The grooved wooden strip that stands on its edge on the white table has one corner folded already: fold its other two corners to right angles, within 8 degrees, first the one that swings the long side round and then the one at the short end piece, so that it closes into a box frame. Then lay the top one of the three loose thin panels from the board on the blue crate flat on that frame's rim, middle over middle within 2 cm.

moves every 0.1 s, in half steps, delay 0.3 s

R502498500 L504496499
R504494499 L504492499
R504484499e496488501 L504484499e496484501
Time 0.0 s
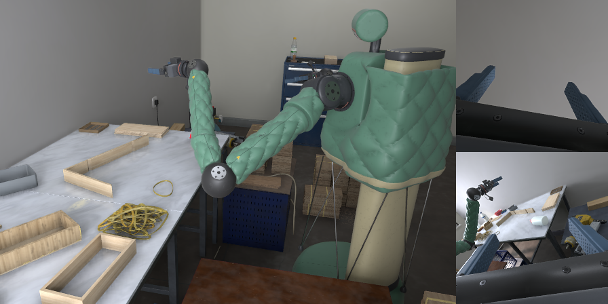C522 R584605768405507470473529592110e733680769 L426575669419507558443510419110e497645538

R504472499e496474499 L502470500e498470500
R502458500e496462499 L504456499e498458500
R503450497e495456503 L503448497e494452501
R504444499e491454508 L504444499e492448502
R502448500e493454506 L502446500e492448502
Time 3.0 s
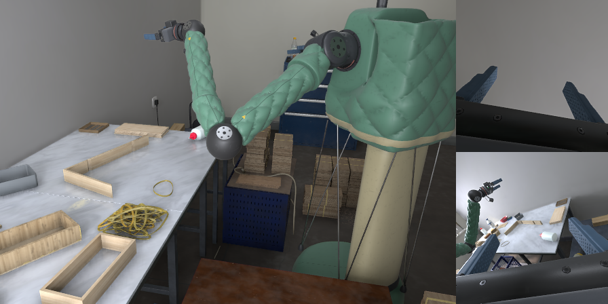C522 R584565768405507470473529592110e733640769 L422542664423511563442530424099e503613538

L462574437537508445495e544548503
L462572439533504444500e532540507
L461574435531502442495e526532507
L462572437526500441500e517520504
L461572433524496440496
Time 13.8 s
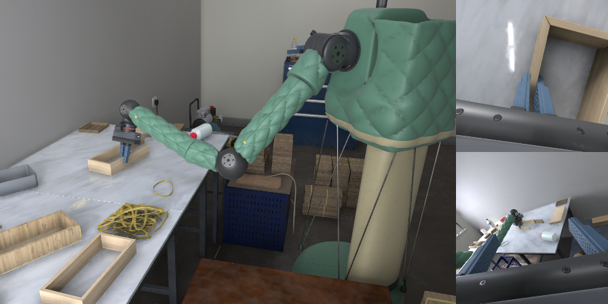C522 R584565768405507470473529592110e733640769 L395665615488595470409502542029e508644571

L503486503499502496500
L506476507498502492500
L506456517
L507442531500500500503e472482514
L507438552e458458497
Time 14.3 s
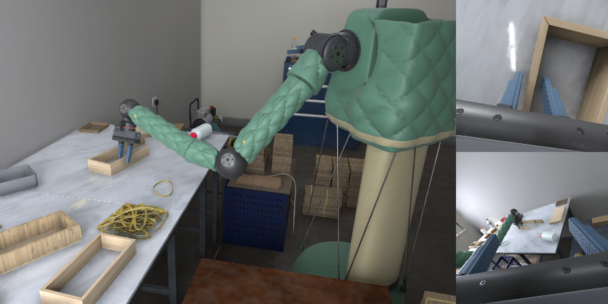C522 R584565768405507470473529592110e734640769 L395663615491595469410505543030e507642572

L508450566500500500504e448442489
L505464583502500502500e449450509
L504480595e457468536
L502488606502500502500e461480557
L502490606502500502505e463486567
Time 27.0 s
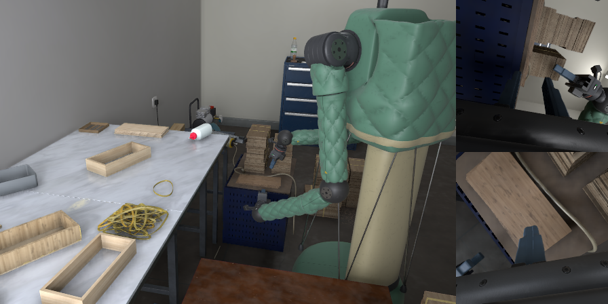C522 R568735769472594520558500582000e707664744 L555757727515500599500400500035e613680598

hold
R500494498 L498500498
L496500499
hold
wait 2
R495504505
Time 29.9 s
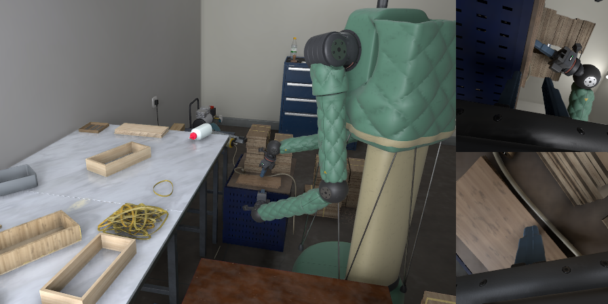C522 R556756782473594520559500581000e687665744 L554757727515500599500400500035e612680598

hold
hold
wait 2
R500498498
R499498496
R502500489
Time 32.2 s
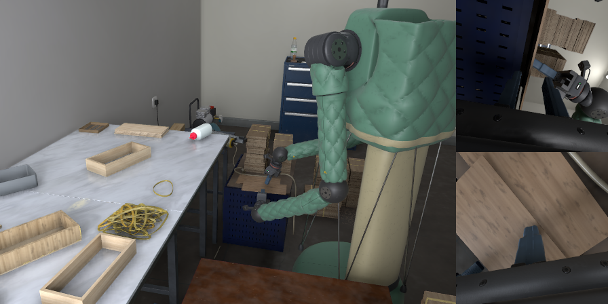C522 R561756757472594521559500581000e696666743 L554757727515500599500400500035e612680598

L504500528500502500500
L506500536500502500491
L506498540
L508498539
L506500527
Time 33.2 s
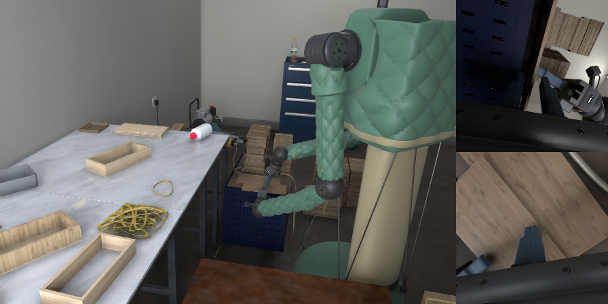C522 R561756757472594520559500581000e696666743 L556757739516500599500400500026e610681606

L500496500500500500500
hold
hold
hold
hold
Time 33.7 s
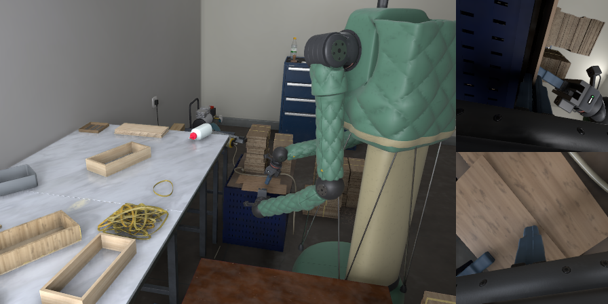C522 R561756757472594520559500581000e696666743 L556758739516501599500400501003e610681606

R502502498
hold
L502496502
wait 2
R502494500
R503484503 L500494502
R508468509 L500492498
R519454512500500500530 L499488494
R536444517 L499474488
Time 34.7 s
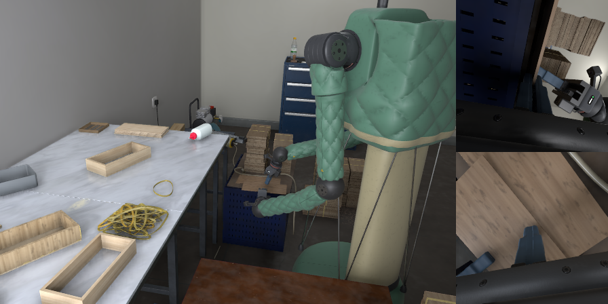C522 R562756757472594520559500581000e697665744 L556757739516500599500400500003e611681606

R550438522500500500540 L502458481e497496456
R562436523500500500527 L503444465500502500500e499492431
R568440520500500500518 L503434448e508488421
R567446518 L503426430498504500500e515482409
R557452516 L503424420496504501500e512476401
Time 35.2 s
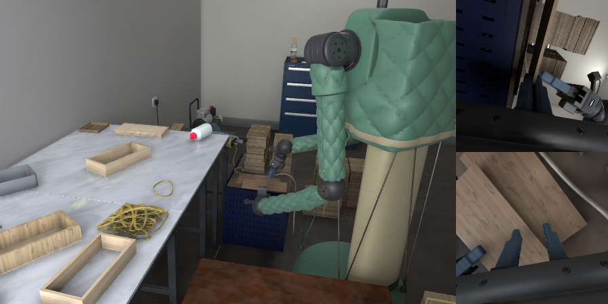C522 R570743762472594521559500581050e710661750 L556751736516501599500400501003e611680597

R540466514 L500426412496504501500e505472399
R524478509 L497428411496504501500
L495428411496504501500
R502496500 L493426411496504501500
L494424413496504501500
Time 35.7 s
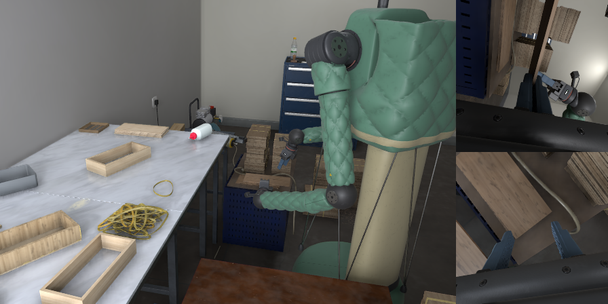C522 R584731766472594520559500581060e723656754 L556732717519505598501400505003e614673570

L492422416494504501500
L493418420494502501500
L492416424496502501500
L490412426496500501500
L489410431
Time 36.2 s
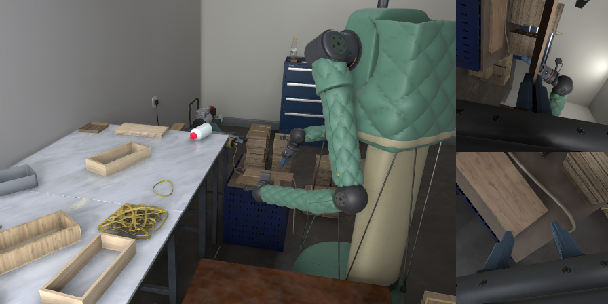C522 R585731767472594520559500581060e724655754 L555713695522511597502401511003e613661545

R502496500 L488406435498498500500
L485404438496496501500
L478406443496492501500
L472406445498490500500
L464406444498488502500
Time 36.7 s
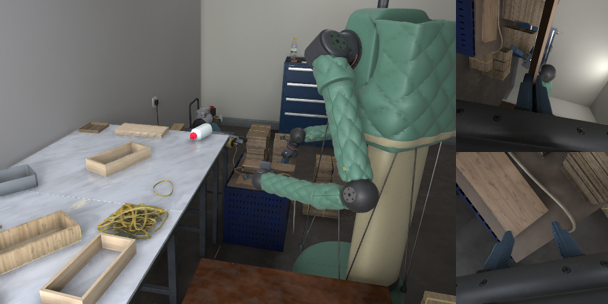C522 R585730767472594520559500581060e724655754 L552690676521515597503401515003e613646525

L454412448498486502500
L442418451498482500500
L430424450498480500500
L420434452498478500500
L410442452498474500500e483472477
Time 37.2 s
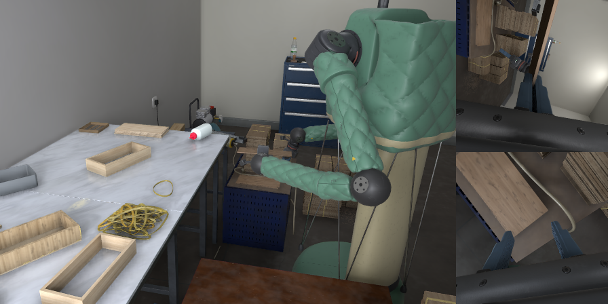C522 R585730767472594520559500581060e724655754 L542666662511519598502402519003e614632512

L404452455498474500500e477480480
L396458455498472500500e493504504
L393464458498470500500e505528522
L391470458498470500500e489524517
L391474460498470500500e466510503
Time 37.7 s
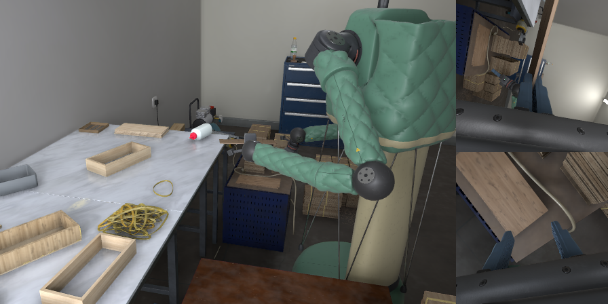C522 R585730767472594520559500581060e724655754 L519651650491522597498402521003e611626507

L389478460498472500500
L387482461500470500500e462524514
L387484461500470500500e470542531
L383486462500470500500e461538527
L383488462500472502500e446522516
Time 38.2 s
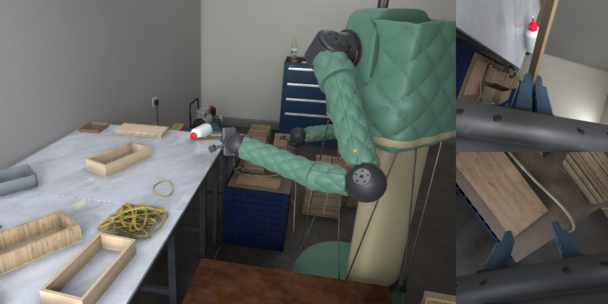C522 R585730767472594520559500581060e724655754 L490644639467524591492403522003e604630508

L383490462502472502500e442520515
L388490465502472502500e446528524
L386490465502472502500
R502498500 L384492466500472502500
L385494467500472502500
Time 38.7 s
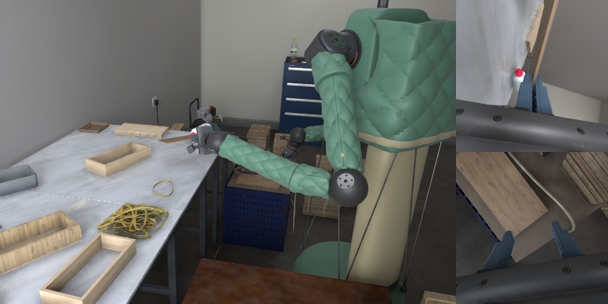C522 R585730767472594520559500581060e724655754 L460641630445522581487403518003e592637514

L385496469503472503500
L385500469503474503500
L388502473500476502500
L399504477500478502500
L412506482502480502500
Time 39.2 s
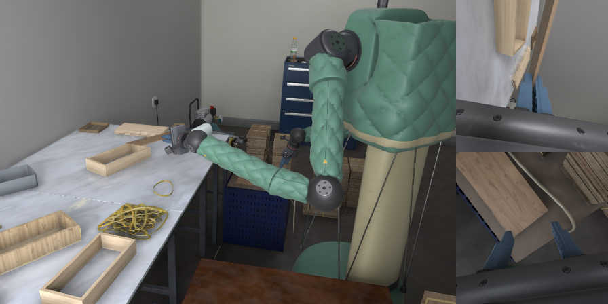C522 R585731767472594520559500581060e724655754 L430640621427520566485402513003e578650528

L438506489500486502500
L462502494500490500500
L483500496
L496498499
hold
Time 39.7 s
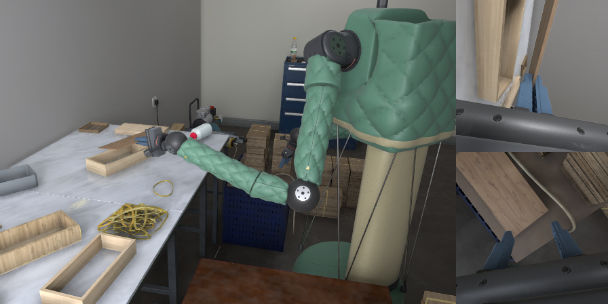C522 R585731767472594520559500581060e724655754 L408641616418518554485402510003e567659543

hold
hold
hold
hold
L503496497
hold
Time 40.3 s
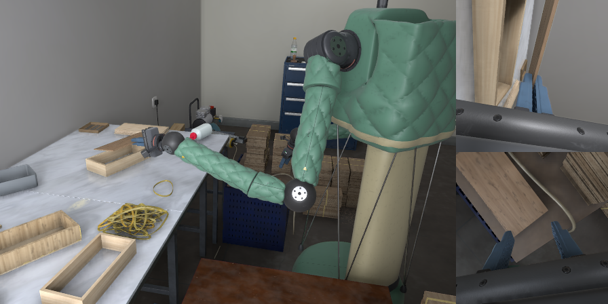C522 R585730767472594520559500581060e724655754 L406642616417519552484402510003e567660545

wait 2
L500502502500500502500
L495508505
L489520506501500504500
L484528510
L484536510501500504500
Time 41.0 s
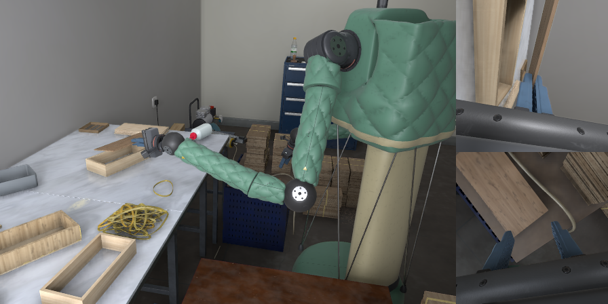C522 R585730767472594520559500581060e724655754 L405643617417518552485402509003e567660545

L486534509
L491530506
L497522503
L500514500502500502500
L502506500502500502523
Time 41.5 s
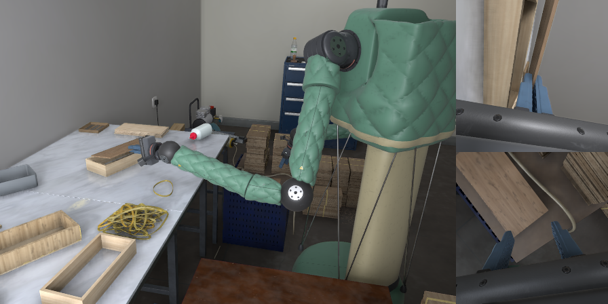C522 R585730767472594520559500581060e724655754 L401652619416516552487401509003e564660545

L502500500500500500500
hold
hold
L504496499500500500526
hold
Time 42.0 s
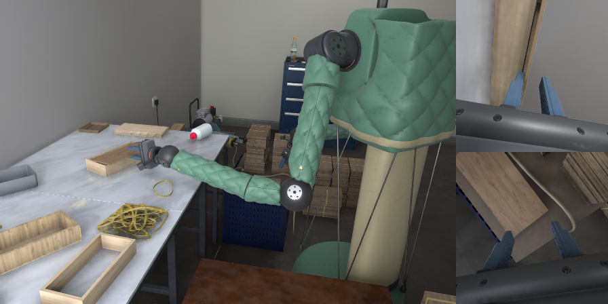C522 R585730767472594520559500581060e724655754 L401655619416515552487401508026e564659545

hold
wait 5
L507496496
L515496493
L524494487
L529490484
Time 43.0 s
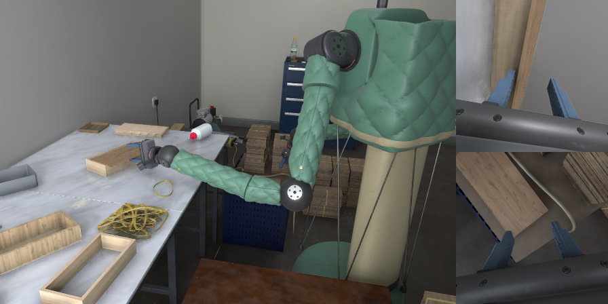C522 R585730767472594520559500581060e724655754 L401655619416516552487401508052e564659545

L529488484
L522484487
L509482494
L497484503
L488488509
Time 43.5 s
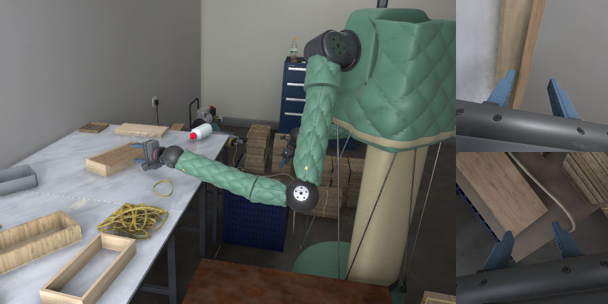C522 R585730767472594520559500581060e724655754 L407653616416516552487401508052e570659542

L482492512
L481494514
L479496515
L480496512
L484496510e475498505
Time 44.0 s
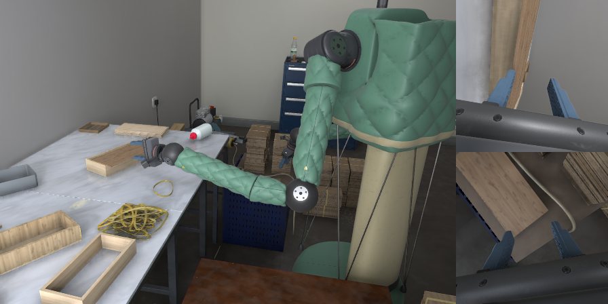C522 R585731767472594520559500581060e724655754 L404651617416516553487401508052e566660544

L491496506e482498502
L495496505e487500505
Le491500508
hold
hold
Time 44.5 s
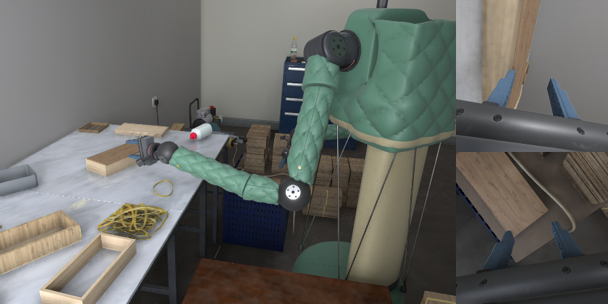C522 R585731766472594520559500581060e724655754 L400651620416516552487401508052e562660546

hold
L511490494
L522482487500500500515
L536466478497500495500
L545450472494500491523
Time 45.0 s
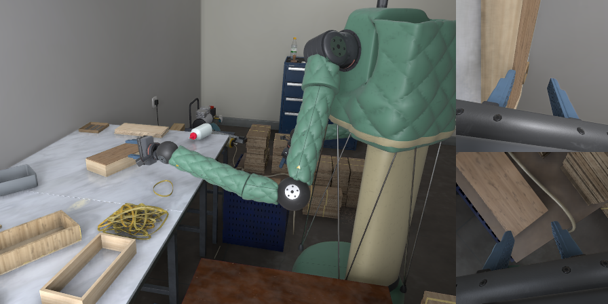C522 R585731767472594520559500581060e724655754 L400651620416516553487401508052e562659546

L547438471492500490500
L540436475491500488500
L529448482494500489500
L518466488496500493500
L511482494
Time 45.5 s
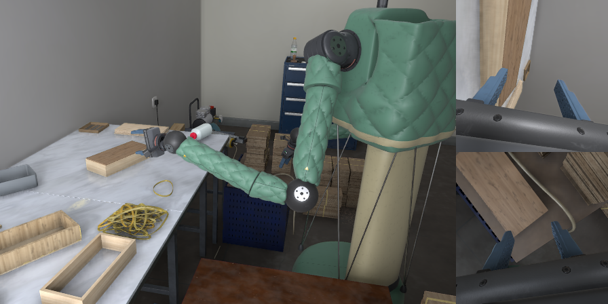C522 R585730767472594520559500581060e724655754 L410639614418525551479403514075e568659543

hold
hold
hold
hold
hold
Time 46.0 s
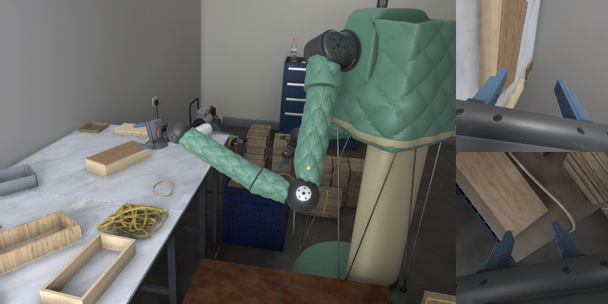C522 R585730766472594520559500581060e724655754 L412635612419529551476404515075e569658541

hold
hold
hold
hold
hold
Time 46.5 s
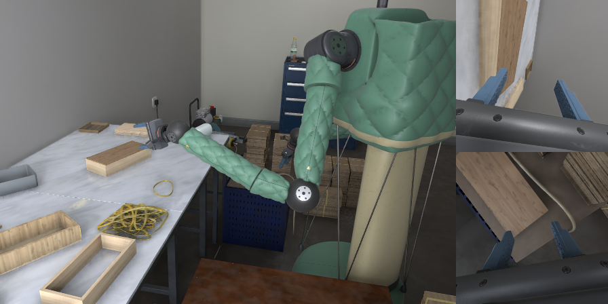C522 R585730766472594520559500581060e724655754 L412635612419529551476404515075e569658541

hold
hold
hold
hold
hold
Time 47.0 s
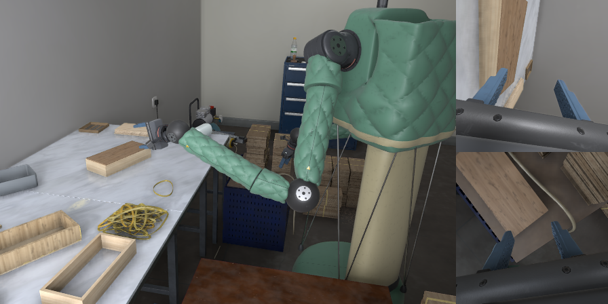C522 R585730766472594520559500581060e724655754 L412635612419529551476404515075e569658541

done
